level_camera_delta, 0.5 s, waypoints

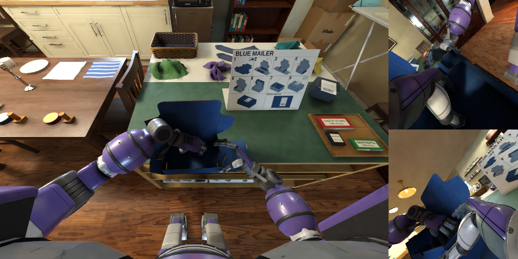R 97 504 198, -100 8 -1, -4 -34 94, 93, tips 16 -13 121, 21 93 127, 4 98 125, -9 99 121. L -7 561 235, 2 99 11, -100 2 5, 61, tips 16 -4 124, 20 -76 125, 4 -84 125, -13 -85 122. Base. Head 0 57. Camera 578, 0 84 54, 100 0 0

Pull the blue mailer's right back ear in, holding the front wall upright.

R501508505491498500494t500504501i500498499m500498500r497493501 L500510499499500499497t499493500i501493501m500500500r500500500 B500500500
